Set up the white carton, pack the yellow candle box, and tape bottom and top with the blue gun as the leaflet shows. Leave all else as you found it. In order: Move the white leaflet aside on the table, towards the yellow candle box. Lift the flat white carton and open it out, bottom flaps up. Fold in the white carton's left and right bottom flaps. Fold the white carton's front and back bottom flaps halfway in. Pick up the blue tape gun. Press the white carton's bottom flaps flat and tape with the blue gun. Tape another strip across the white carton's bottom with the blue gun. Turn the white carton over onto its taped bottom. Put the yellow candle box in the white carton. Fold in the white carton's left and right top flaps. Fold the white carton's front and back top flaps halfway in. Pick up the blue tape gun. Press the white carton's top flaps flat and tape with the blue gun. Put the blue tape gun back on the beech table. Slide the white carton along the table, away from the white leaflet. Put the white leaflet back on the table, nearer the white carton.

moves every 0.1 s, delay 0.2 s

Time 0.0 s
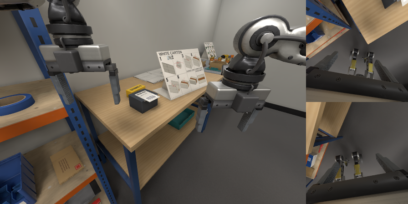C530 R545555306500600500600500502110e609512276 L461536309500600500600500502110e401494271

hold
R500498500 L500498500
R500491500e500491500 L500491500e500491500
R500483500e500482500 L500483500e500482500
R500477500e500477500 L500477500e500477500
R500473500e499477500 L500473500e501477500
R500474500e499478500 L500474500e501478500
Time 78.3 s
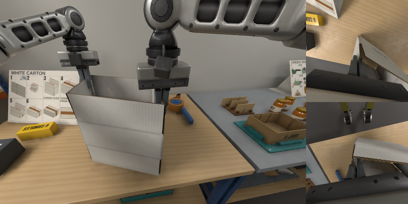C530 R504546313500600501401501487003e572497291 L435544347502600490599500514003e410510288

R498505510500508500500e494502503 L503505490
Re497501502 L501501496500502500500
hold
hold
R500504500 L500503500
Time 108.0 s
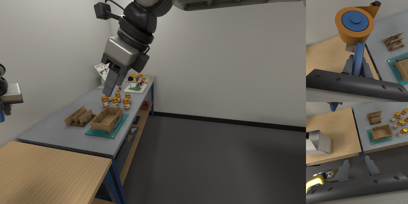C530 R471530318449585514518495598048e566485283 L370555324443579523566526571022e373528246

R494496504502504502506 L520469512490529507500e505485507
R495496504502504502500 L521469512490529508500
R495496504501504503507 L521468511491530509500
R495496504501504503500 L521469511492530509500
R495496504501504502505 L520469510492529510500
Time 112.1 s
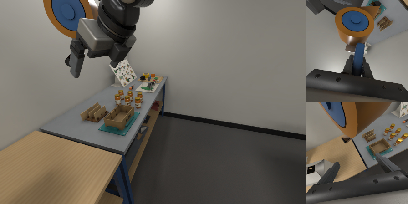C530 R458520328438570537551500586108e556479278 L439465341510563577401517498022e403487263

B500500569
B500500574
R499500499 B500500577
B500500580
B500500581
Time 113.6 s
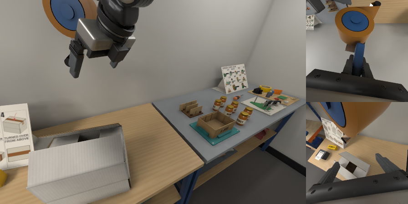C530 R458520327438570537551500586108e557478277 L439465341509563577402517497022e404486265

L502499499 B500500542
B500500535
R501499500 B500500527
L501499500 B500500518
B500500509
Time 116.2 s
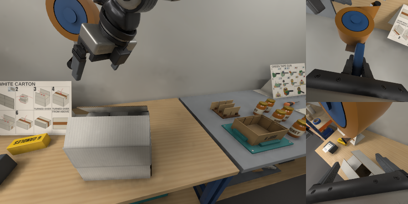C530 R459521328438570537551500586108e558479277 L439467341510564577402518498022e403488265

R500520499e500520500 L500519500e501520500
R500515499e500520499 L500514500e504517500
R501507500e500514499 L500507499e505511500
hold
L501498499
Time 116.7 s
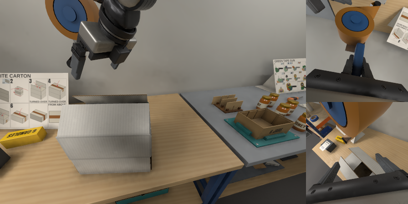C530 R459520328438570537551500586108e558479277 L439465341510564576402518498022e404487265

hold
hold
R500501500
Re502505506
Re506513515
R500500500e508519520
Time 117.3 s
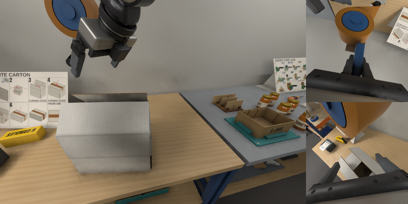C530 R459519328438570537551500586108e558479278 L439465341510564577402518498022e404487265

Re507523522
Re506525522
Re504527522
Re501529521
Re499530520
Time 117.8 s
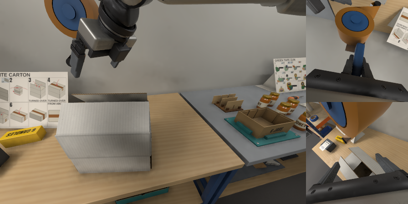C530 R459520328438570537551500586108e562492289 L439465341510564577402518498022e404487265

Re496531519
Re493532517
Re490533515
Re487534514
Re488528510
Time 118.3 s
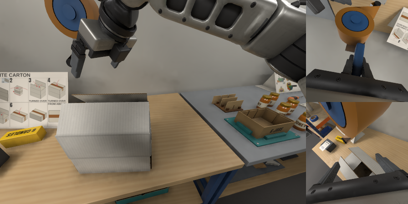C530 R459520328438570537551500586108e560505297 L439465341510564577402518498022e404487265

hold
hold
hold
hold
R500503500 L504499499500500500500
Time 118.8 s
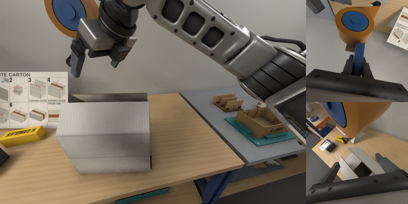C530 R459520328438570537551500586108e556516301 L439465341510564577402518498022e404487265

R497520498500498500500 L520502501500500502500
R494537497500497500500 L538504504500499505500
R496538498500500501500 L547506506500499506500
R499530499501503502500 L547506505500499506500e530488508
R500525498502504502500 L546505504500499505500e532488507
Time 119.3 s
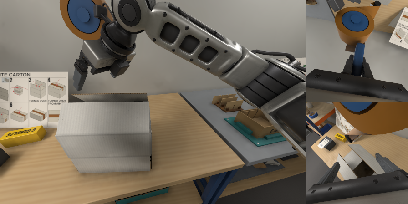C530 R457532327437569536550500587108e557523303 L453467343505564577401511497022e411484269

R500524499501504502496 L546504504500499505500e536489507
R500524500501505502500 L547505505500499506500
R500524500501505502494 L545506505501499506500
R501519500502504502500 L542509502501499505500
R501517500501504501495 L538513500500500505500
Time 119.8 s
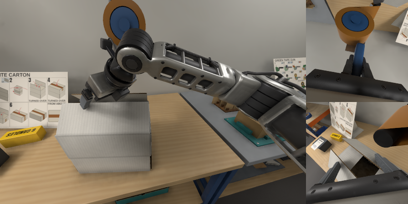C530 R457545327438566543557500582099e560530304 L478470346496564577400500495022e431479273

R500515501501505501500 L533518499499500504500
R500515501501505501496 L530522497500500503500
R500515500501505501500 L528523496500500503500e514502502
R500515499500505501495 L528523496500500503500e516501502
R500516499500504501500 L528523495500500503500e518503503
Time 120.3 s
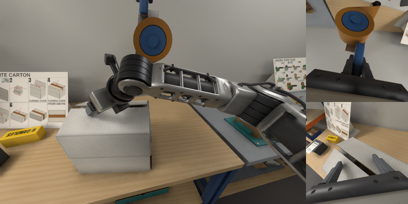C530 R457551327439561551564500577090e560535304 L496481346491564576400492494022e444480276

R500517500501504501495 L528524496499500503500e520505503
R501517501501505500500 L528523496499500503500
R500516500500505500500 L527523495500500503500
R501514500 L524526492500500504500
L520530489500501504500
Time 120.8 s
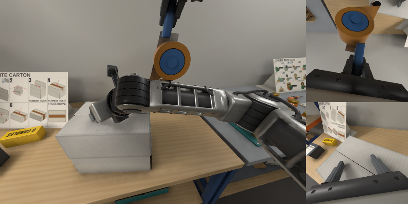C530 R457556327441557557569500572079e560538304 L510493344487564576401487494022e452482278

L518531488500501504500
R500514501 L517531487499500504500
L513533488499500505500e513505501
L507535489500500505500e508505502
L500535493e501506505
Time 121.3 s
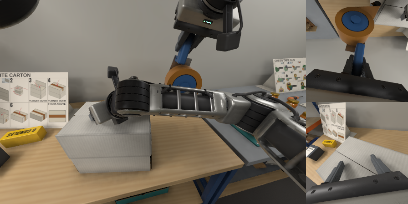C530 R457556327441556558570500571079e559539305 L522512337482562576403478495022e461486280

L496532497e496507508
L491519500499500500500e491503506
L487506501
L487500500
L489499500
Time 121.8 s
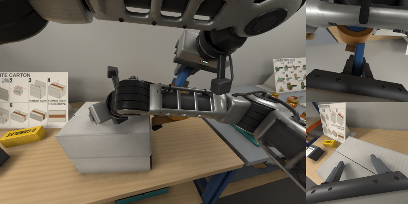C530 R457556327441556558570500571079e559539304 L520524335481562576403476495022e459488283

L491499501
hold
L497500501
hold
hold
L494500501
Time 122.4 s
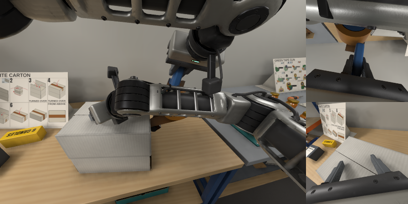C530 R457556327441556558570500571079e559539305 L517524334482562576402479495022e454488283

L492500501
L493500501
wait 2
L496498500
L496496500
L496492501
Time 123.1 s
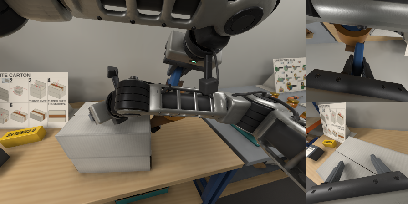C530 R457556327441556558570500571079e559539305 L515524334483562576402479495023e453487283

L497488501
L497484501
L498482501
L499481501
L500481501
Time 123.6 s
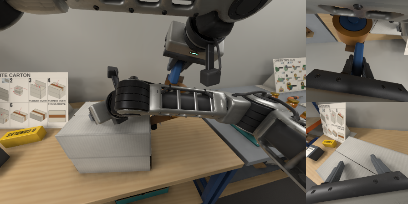C530 R457556327441556558570500571079e559539304 L515519334483563576402479495023e453486282

L499482501500500501500
L496483501500500498500
L490486501500499497500e490493495
L486490501500499497500
L483495500500500496500
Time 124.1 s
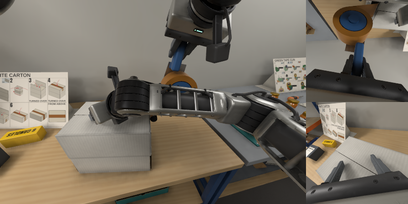C530 R457556327441556558570500571079e559539305 L515510334484563576402481495023e452483280

L481497500500500497500
L479500500500500498500
L478502500499500499500
L478503500498500499500
L479504501498500500500
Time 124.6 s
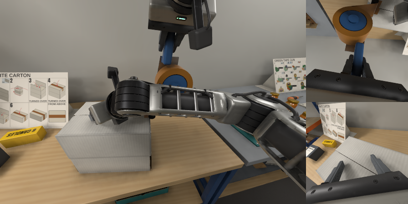C530 R457556327441556558570500571079e559539305 L507507334490563577401491495023e442483280

L485505501
L492506501497499504500
hold
hold
L502504502497499505500
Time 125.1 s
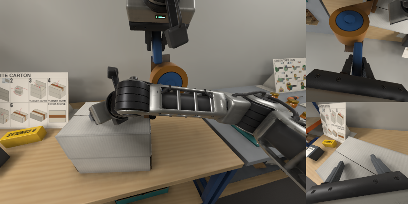C530 R457556327441556558570500571079e559539305 L501506334495562578400497495025e433484280

L508503502497499506500
L510501501
L507498501
L499497501
L493498501499501500500
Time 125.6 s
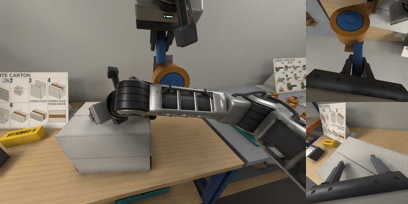C530 R457556327441556558570500571079e559539304 L504506334491564577400493494025e438483280

L487500501499500499500
L484502501500500499500e485499497
L484504501
L488502500500500498490
L493503501500500498490
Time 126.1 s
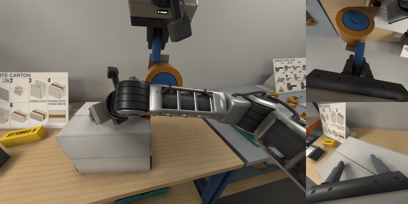C530 R457556327441556558570500571079e560539305 L500505334492564576400494494022e434483279

L497503501499500499490
hold
hold
L500503502
hold
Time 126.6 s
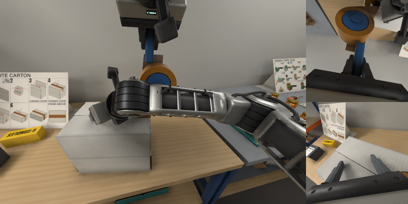C530 R457556327441556558570500571079e559539305 L496505333493564577400495494022e430484279

hold
R500507498497501497490
R501501494497501497460 L500504502
R501499483498500498466
R501499471499500499460
R501499466 L501505501
R501501469 L497505501
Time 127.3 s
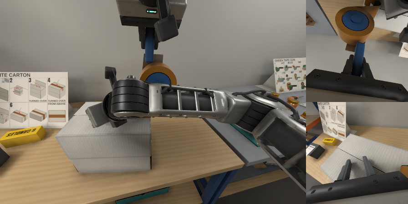C530 R458555321442558557571500571022e559538304 L496505333493564576400495494022e431483278

R500504481 L482505501500500495500
R499508493e498501500 L465504500500500490500
R499511498e502502500 L456504500500500487500
R500514500 L454506500500500488500e447519488
L455507501499500489500e450521486
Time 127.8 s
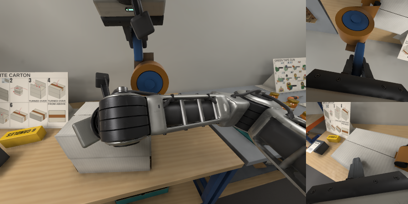C530 R458555310442557558571500571000e556537305 L484503332501563577400507495022e416487276

L454509501499500490500e453525484
L454510501499500491500e456529481
L454511501499500491500e460530478
L454512502499500492500e463531476
L454512502499500492500e467531474
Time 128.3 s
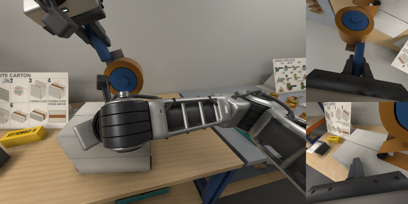C530 R458556310441555559571500571000e556538305 L463504331514561578404528495022e395498268

L455512501499500492500e471531472
R500514501 L455512500499500492500e475531471
L455512500499500492500e479529470
L455512501499500492500
L456513501499500492500
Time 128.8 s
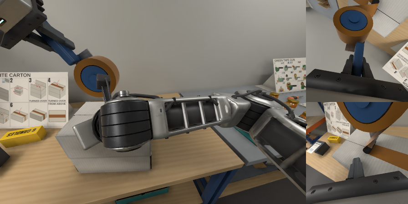C530 R458555310441555559571500571000e556538305 L437508330528555579413550496023e375518249

L456513501499500492500
L456514500499500492500
L457514500499500492500
L457515500499500492500
L458514501500499492500
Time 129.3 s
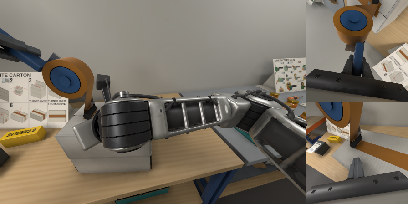C530 R458555310441555559571500571000e556538305 L415512329539548579425566497023e370531234

L464512501500499493500
L470510501500500495500
L475507501499500496500
L478506501499500497500
L484511501500500498500
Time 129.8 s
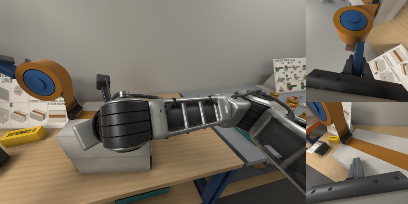C530 R458555310441555559571500571000e556538305 L398517328545541579436577497023e370536226

L491517501500499499500
L504510502
L512504501500500497500
L511505501
L507510501
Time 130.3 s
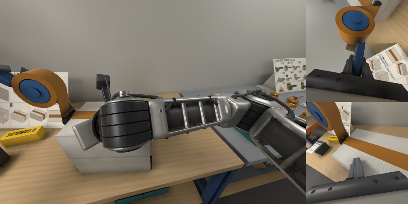C530 R458555310441555559571500571000e556538305 L394523328545541579436577496023e370537222

L504514501
L503515501e502507493
L502515501
L502513501
L502508501
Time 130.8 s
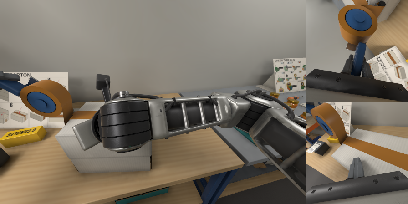C530 R458556310441555559571500571000e556538305 L396531328545541579436577496024e370539219

L502502501
hold
hold
L510491501500500503500
L517484501500500510500
L521482502500500513500
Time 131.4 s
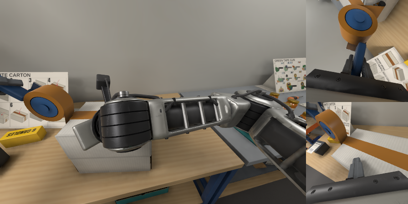C530 R458556310441555559571500571000e556538305 L396533328545542579436577496024e371539219

L519485502499501512500
L512491502500501507500
L504497501
L490500500500500496500
L479498500499500494500
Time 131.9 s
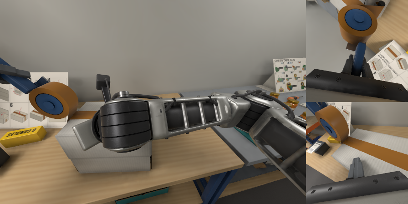C530 R458556310441555559571500571000e556538305 L404526328534551579420560496023e370536226

L482485500500500497500
L493471501500500501500
L499461501
L498459501
L497465501
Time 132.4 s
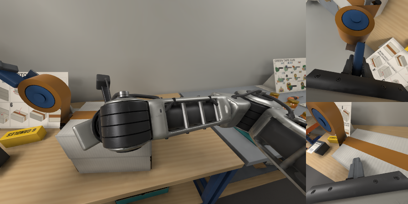C530 R458556310441555559571500571000e556538305 L398518328536551578421561496022e370533230

L498473501
L499485501
hold
hold
L500500501
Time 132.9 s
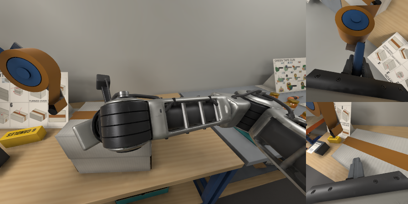C530 R458556310441555559571500571000e556538305 L397504328535551578421562496022e371529236

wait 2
L500500502
L500500503
hold
L499500501
hold
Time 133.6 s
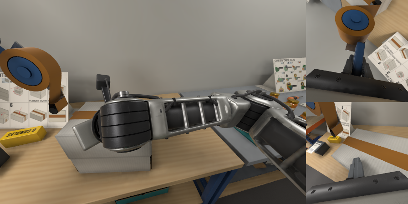C530 R458556310441555559571500571000e556538305 L397504328535551579421561496022e371529236

hold
R500506501 L500500505496495492500
R500498501 L500501510491491485500
R500489502 L501505513487488482500
R500481501 L501510513486486480500
R500479500 L501516513485484478500e501497504
R500480501500500500510 L500523513483482476500e501497503
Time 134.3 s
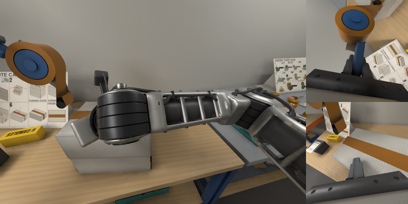C530 R458553310443558558571500571000e556536304 L397505332535554577434573480022e372527239

R503483501499500500506 L501526513483482476500
R506486500498499500510 L501528513483481477500
R511489502497499501500 L501527512483481477500
R516494503495499502520 L501525511483480477500
R522498503493499503500 L501520510483480478500
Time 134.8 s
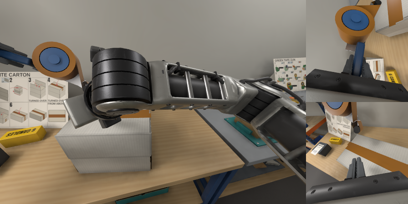C530 R459544310442559556570501571002e556531304 L397518339535561571481579442022e372526242

R527500503491498503515 L501516509483479478500
R532501502490498504500 L501513509484479478500
R535500502490499506517 L501513508484479479500
R537499501489499507500 L501517506485479481500
R537498500489499509516e543517483 L501523505486480483500
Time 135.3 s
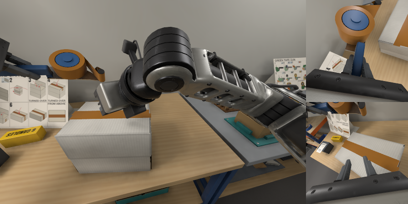C530 R472542312438563546568515572037e570536303 L398529345534569564536553423022e373526247

R537496499490500510500e544515479 L500534504488482485500e499503500
R537495499491501510516 L500543504490485487500
R536494498492502511500 L500552502492487489500
R535494498493503512514 L500559501493490491500
R532493498494503512500 L500558500495492493500
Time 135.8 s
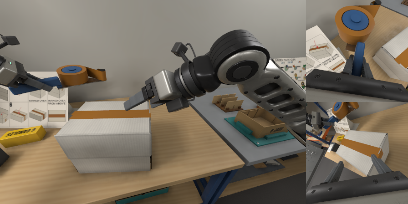C530 R492540312427560534563539567086e594545293 L398545348534574557573518434022e374527248

R529492498494503511510 L500552500497493495500
R526492498495503510500 L500546500498495496500
R522496499497503508500 L500542500498496497500
R512510499501502505500 L500539501
R502524499505501502500 L500538501501499499500e500505504
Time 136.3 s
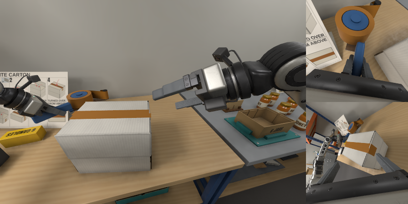C530 R510536311417546532556561557110e614552274 L398577349534577554584501446022e373535247

R498530499507500501500 L499537501e501504505
R498531498507500500500 L499535501
R498532498507500500500 L500526501
R498531499507500500500 L501516500
R499531499507500500500 L500510500
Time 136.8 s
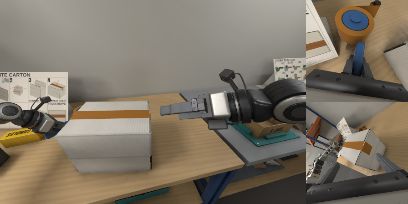C530 R512548311416540537554558561110e618557266 L397597349534577554585499448022e373537250

R499530499507500500500 L500508500
R498530498507500500500 L500505500
R498528498506500500500
R499518499504500500500
hold
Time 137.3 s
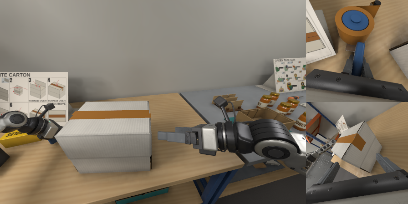C530 R510564310416534541554549569110e620564257 L398603350535576555585500447022e374539251

hold
R500500500
L500500499499500501504
hold
L500501500499500501511
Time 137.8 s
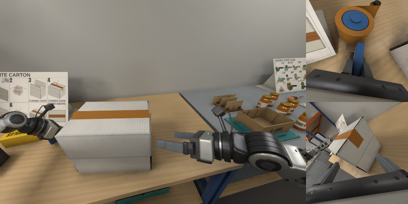C530 R510569310416533543554547570110e620566255 L398603350534576555585499448022e374539251

hold
L500501500500500501517
hold
L499497499
L496483495
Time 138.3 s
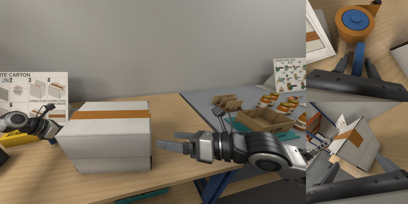C530 R510569310416533543554547570110e620566255 L398604350534577555585500448050e374539251

L494467490500500500507
L493458488
L493457489500500500506
L494455492
L496454493500500499507
